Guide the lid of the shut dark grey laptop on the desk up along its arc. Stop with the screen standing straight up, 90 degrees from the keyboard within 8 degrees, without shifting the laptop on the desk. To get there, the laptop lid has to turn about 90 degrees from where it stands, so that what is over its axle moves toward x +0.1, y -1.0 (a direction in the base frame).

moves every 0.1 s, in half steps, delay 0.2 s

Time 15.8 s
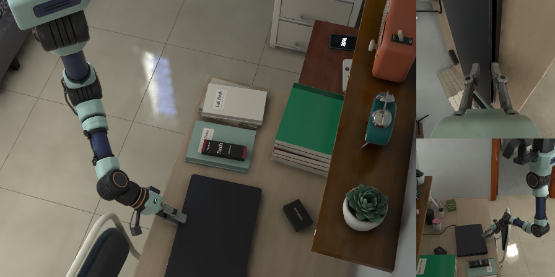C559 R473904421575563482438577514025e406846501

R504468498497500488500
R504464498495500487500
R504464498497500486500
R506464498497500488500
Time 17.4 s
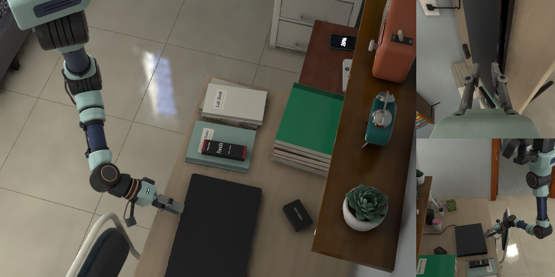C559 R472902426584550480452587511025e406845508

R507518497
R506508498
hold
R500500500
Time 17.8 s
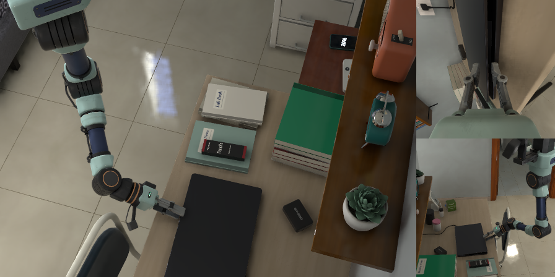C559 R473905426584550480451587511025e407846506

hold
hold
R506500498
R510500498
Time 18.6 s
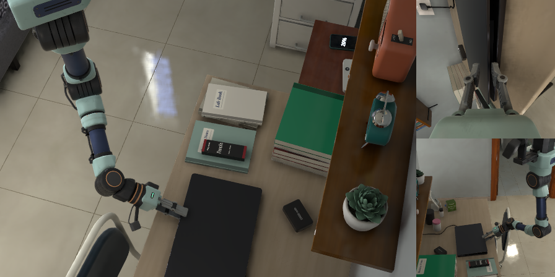C559 R475905426584550480451587511025e406846505

R500492500499500498500
R500488500500500496500
R502482499500500494500
R502476499497500493500
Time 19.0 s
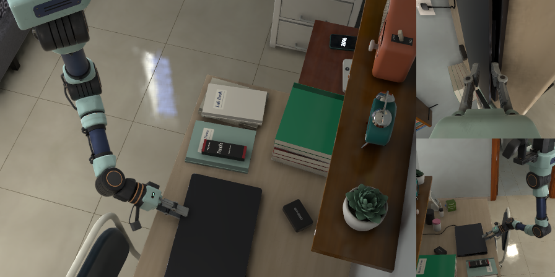C559 R475904425585549480452587511025e406846505

R504474498497500493500
R504472498499500492500
R506470498500500494500
R506470498498500494500
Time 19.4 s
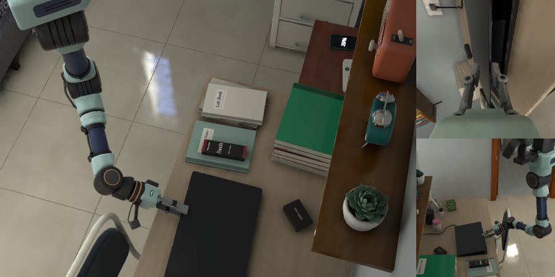C559 R476898425587544479457590510025e406845506

R506474498498500494500
R506478498498500494500
R504486498
hold
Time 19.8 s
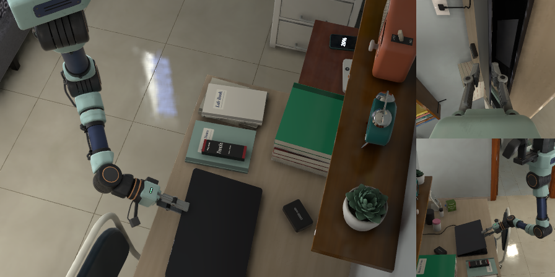C559 R476894425588541479460591509025e406845507

R502498499
hold
hold
R502502499
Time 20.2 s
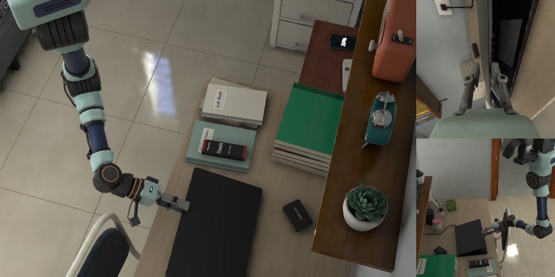C559 R477893425589541479460591509025e406845507

R504504498499500498500
R512506497498500496500
R517508495498500496500
R517508495500500496500
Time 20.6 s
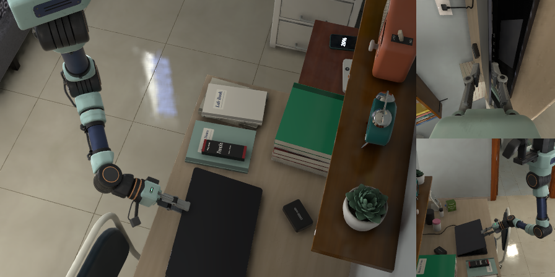C559 R478894425589539478462592509025e405845506

R516508496500500496500
R508506499
hold
hold
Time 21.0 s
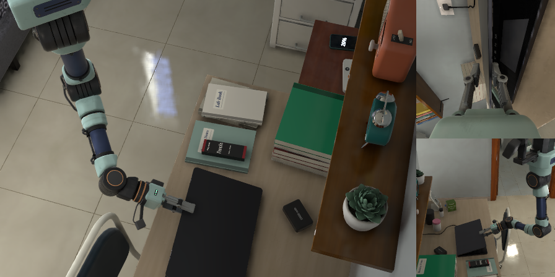C559 R481895424590537478464593509025e405846504

R502496499500500500476
R502492499
R504488498499500503500
R506480500501500508500
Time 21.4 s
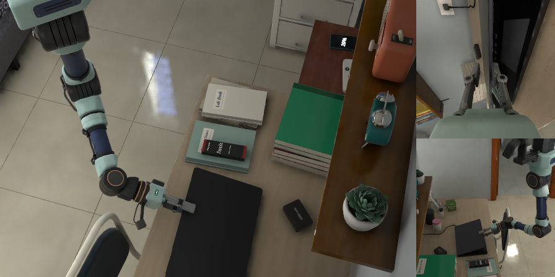C559 R481895424590537478464593509018e405846504

R510472498503500514500
R512466497506500521500
R518458497508500529500
R526450494508498536500
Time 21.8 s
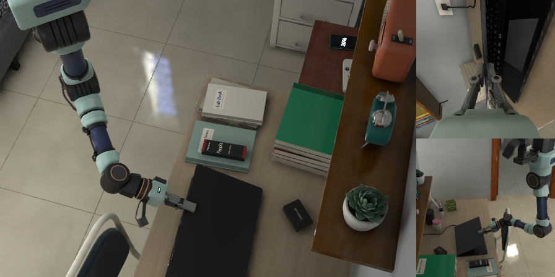C559 R484888423586547479454588511006e404846504

R531448492510498541500
R539446491511498543500
R545448488512498545500
R550450486512498545500
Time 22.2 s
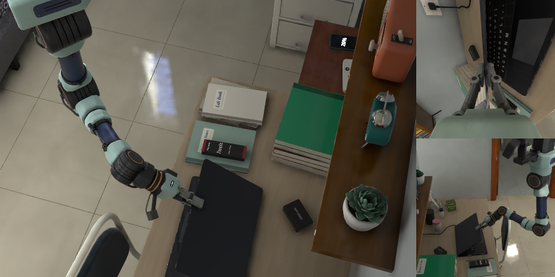C559 R490878422573566481436575516006e404847496

R552456485512498545500
R549464487512498540500
R529480491509498527500
R507496497
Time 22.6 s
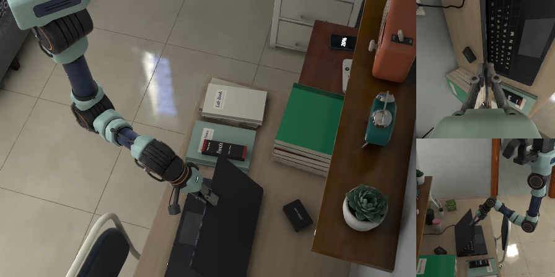C559 R501868419552584486418554520006e419848477

hold
hold
R512496497506498515500
R527488493508498525500
